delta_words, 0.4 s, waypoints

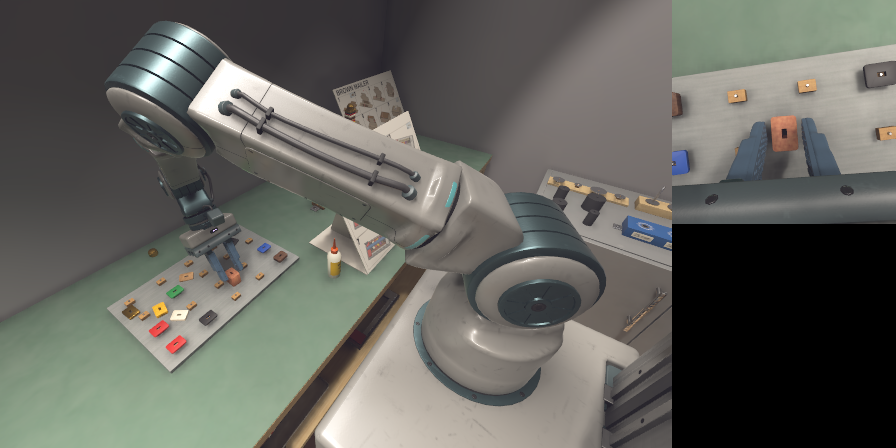R -234 515 474, 32 91 -25, -62 0 -79, 31. Base. Camera 562, 1 62 78, 100 -1 0

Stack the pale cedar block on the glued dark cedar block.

R down 5 tipaway 0 B500500500
